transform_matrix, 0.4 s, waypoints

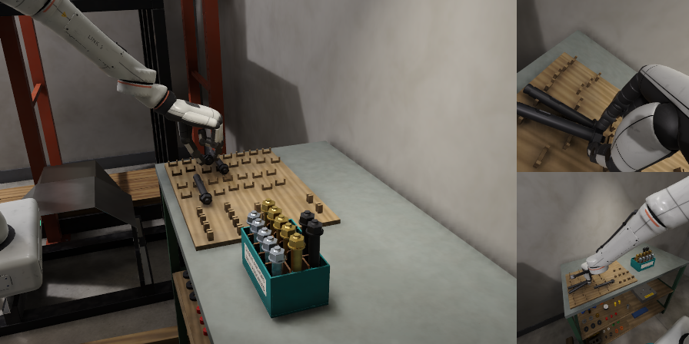R 629 205 73, 14 3 -99, 99 -9 14, 7, tips 21 47 176, 23 86 177, 10 63 90, -14 59 80, -31 59 72. Base. Camera 284 -982 553, 35 85 -40, 92 -39 -3
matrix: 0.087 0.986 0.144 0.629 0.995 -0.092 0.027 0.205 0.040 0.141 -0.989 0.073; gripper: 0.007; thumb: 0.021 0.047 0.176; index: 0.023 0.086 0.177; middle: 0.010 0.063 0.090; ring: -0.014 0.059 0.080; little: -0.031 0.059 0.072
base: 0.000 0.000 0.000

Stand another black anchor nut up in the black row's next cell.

matrix: 0.081 0.996 0.025 0.643 0.989 -0.083 0.122 0.306 0.123 0.015 -0.992 0.200; gripper: 0.000; thumb: 0.023 0.060 0.173; index: 0.024 0.076 0.174; middle: 0.010 0.064 0.089; ring: -0.015 0.062 0.079; little: -0.030 0.059 0.072
